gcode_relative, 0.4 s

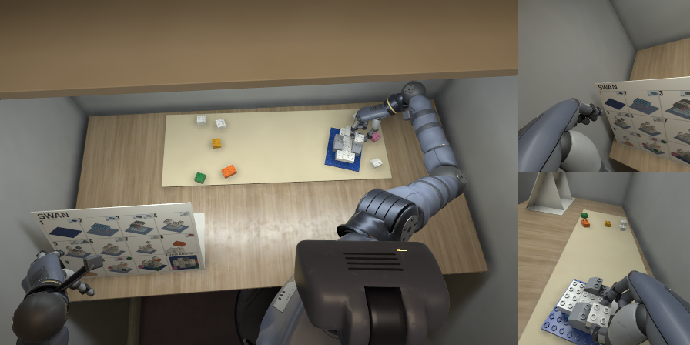R 255 -574 86, -20 37 -91, 88 48 1, 14, tips 16 27 124, 16 67 125, 7 44 63, -10 43 56, -22 42 51. L 503 313 340, 0 0 -100, -100 0 0, 96, tips 15 12 123, 21 -106 124, 4 -106 125, -13 -107 122, -28 -104 102. Camera 167 85 1098, 24 -29 -93, -74 -68 2

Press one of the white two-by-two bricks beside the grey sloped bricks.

T1 G91 G1 X0.1 Y0.2 Z-11.3 A0.0 B0.0 C0.0 S0.1
